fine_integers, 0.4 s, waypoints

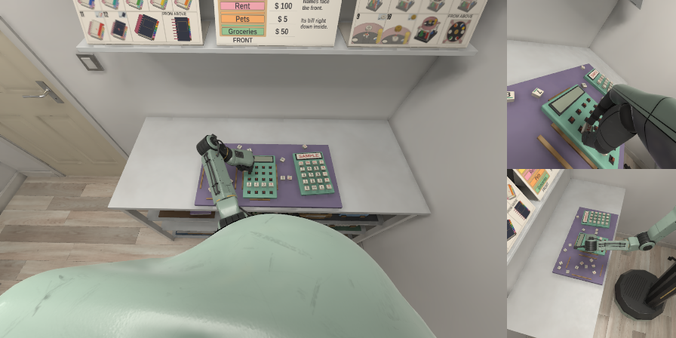R 575 218 933, 3 -8 -100, 46 -88 8, 7, tips 19 38 149, 21 74 150, 9 54 76, -14 51 68. Base. Camera 95 21 1754, 50 16 -85, 31 -95 0
57461,21794,93277,29705,7320,172,698,1923,3770,14875,2093,7368,15032,851,5387,7596,-1361,5129,6776,0,0,0

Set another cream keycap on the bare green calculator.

61502,21286,92098,30321,4060,80,0,2121,4957,14587,2293,6268,14719,848,5391,7597,-1359,5133,6771,0,-1,-1
